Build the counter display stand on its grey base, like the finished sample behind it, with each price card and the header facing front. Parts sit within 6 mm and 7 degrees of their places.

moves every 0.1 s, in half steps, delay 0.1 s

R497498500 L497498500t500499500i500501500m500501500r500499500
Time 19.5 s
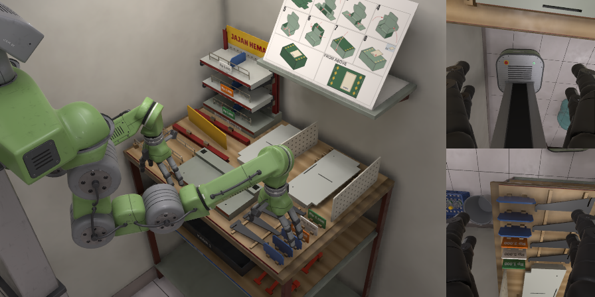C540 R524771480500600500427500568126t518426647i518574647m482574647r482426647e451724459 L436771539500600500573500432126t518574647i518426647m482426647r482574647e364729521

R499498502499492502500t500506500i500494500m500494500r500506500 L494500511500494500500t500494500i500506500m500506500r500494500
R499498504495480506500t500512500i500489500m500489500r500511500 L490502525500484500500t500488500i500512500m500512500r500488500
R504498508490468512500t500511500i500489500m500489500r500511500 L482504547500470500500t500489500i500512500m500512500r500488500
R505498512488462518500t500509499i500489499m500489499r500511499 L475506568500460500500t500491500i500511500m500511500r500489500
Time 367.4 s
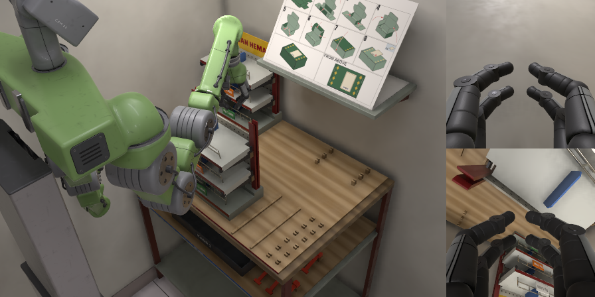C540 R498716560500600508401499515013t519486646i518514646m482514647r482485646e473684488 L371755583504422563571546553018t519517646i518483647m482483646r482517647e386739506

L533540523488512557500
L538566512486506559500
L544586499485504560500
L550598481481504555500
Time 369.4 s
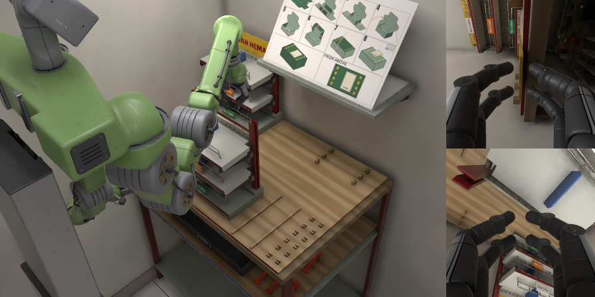C540 R498716560500600508401499515013t519486646i518514646m482514647r482485646e473684488 L406802580569500573500600500018t519517646i518483647m482483646r482517647e393742497

L503500502
hold
hold
Lt500498500i500503500m500502500r500497500
L499498497t500495500i500505500m500504500r500495500
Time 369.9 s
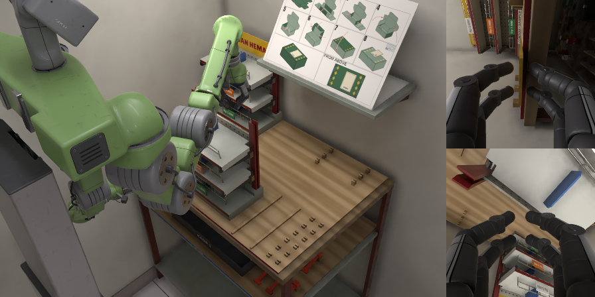C540 R498716560500600508401499515013t519486646i518514646m482514647r482485646e473684488 L406803581569500573500600500018t519517646i518483647m482483646r482517647e393742497

Li500505500r500495500
Lt500495500i500505500m500504500r500495500
Lt500495500i500505500m500504500r500495500
Lt500495500i500505500m500504500r500495500
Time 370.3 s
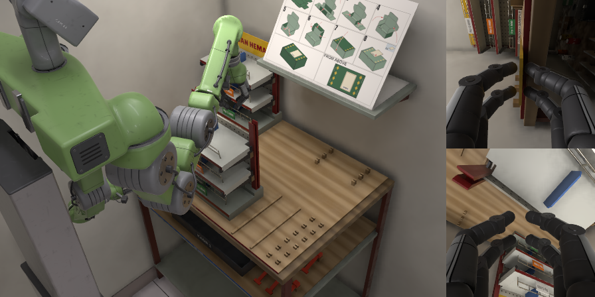C540 R498716560500600508401499515013t519486646i518514646m482514647r482485646e473684488 L406803581569500573500600500005t519511646i518489647m482488646r482511647e393742497

Lt500495500i500505500m500504500r500494500
Lt500499500i500503500m500504500r500495500
Lt500501499i500501499m500504500r500499499
Lt500494497i500510495m500508496r500491495
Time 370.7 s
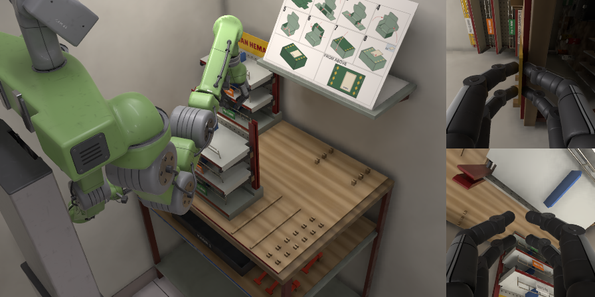C540 R498716560500600508401499515013t519486646i518514646m482514647r482485646e473684488 L406803581569500573500600500002t519509647i518491648m482491647r482508648e393742497

Lt500483492i500524487m500521489r500477487
Lt500474486i500534478m500531479r500464477
L499496497t500474484i500536475m500533477r500463474
L499482497t500475485r500464475
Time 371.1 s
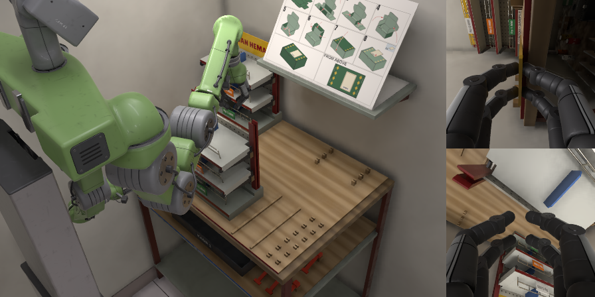C540 R498716560500600508401499515013t519486646i518514646m482514647r482485646e473684488 L406802580569500573500600500000t519506646i518492646m482493645r482506646e393742497

L499466497
L499458497
L499456497r500465476
L499456497
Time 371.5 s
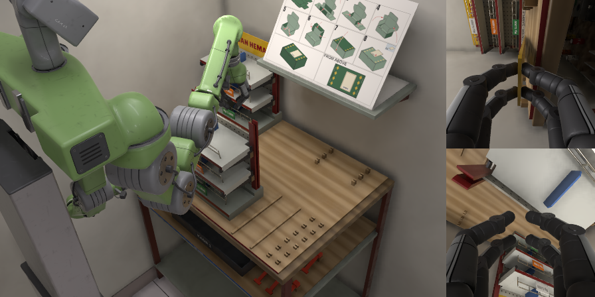C540 R498716560500600508401499515013t519486646i518514646m482514647r482485646e473684488 L406794580569501573499600500000t519506646i518492646m482492645r482506646e397740493

L499460497
L499476497
hold
hold
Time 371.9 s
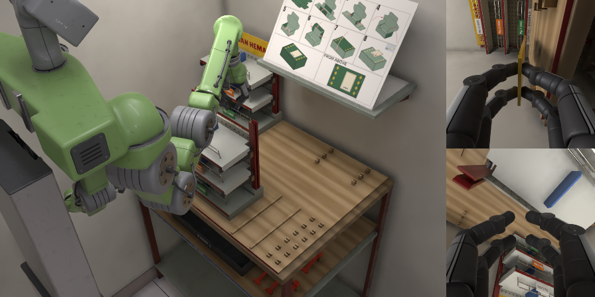C540 R498716560500600508401499515013t519486646i518514646m482514647r482485646e473684488 L406790580569501573499600500000t519506646i518492646m482492645r482506646e399738490

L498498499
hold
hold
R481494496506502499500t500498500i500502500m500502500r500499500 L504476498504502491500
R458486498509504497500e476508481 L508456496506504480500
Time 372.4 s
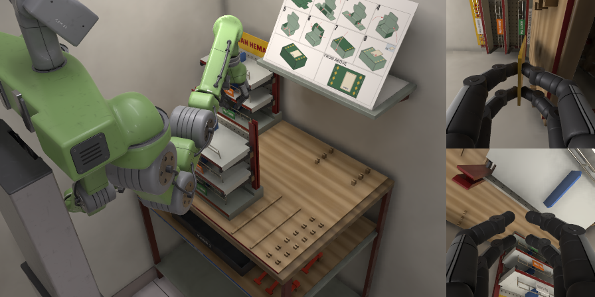C540 R498716560500600509401499515013t519486646i518514646m482514647r482485646e472685487 L406790580569500573500600500000t519506646i518492646m482492645r482506646e398738490

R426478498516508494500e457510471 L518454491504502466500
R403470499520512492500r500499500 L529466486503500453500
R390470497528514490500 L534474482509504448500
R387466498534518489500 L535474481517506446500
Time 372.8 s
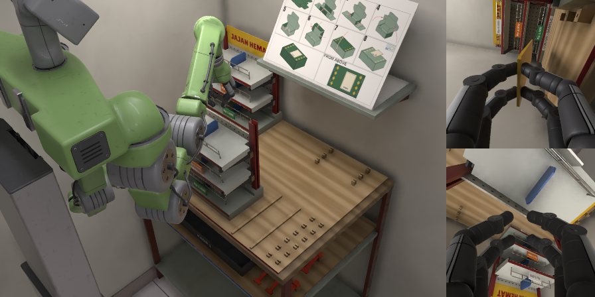C540 R479711560507597524403502523016t519484646i518516646m482516647r482484646e461690481 L412780579567476571530595504000t519506646i518492646m482492646r482506646e396738489

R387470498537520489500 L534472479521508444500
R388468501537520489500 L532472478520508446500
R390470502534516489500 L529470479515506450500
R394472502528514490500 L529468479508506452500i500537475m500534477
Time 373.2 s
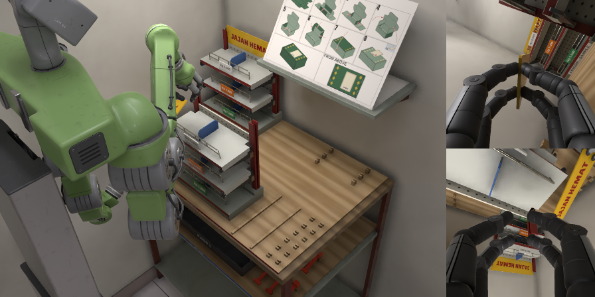C540 R456704562520586546407502536016t519484646i518516646m482516647r482484646e448700475 L418773574554444562564576513000t519506646i518492646m482492646r482506646e387743495

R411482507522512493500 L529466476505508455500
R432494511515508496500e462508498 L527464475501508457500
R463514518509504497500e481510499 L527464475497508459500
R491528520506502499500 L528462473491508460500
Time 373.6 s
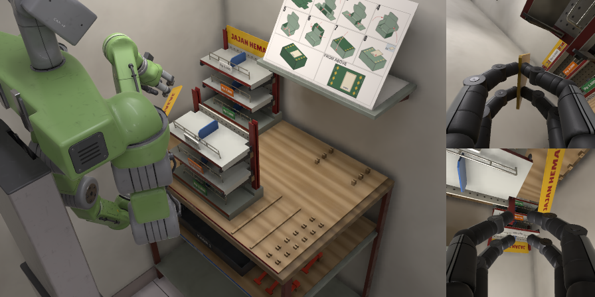C540 R442702564527580554409502542016t519484646i518516646m482516647r482484646e440703474 L422767570539431560583555510000t519506646i518492646m482492646r482506646e382743499

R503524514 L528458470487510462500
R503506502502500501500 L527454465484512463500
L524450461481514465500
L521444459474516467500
